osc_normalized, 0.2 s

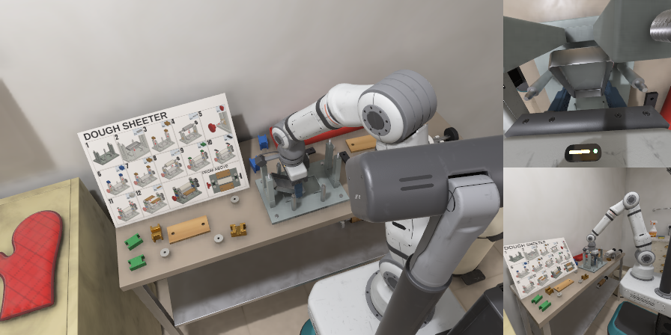R 436 136 796, -1 -4 -100, 100 0 -1, 56. Base. Camera -227 367 1697, 65 -11 -75, -28 -95 -10

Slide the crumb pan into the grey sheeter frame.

[0.003, -0.005, 0.006, 0.000, 0.000, 0.000, 0.16, 0.000, 0.000, 0.000]
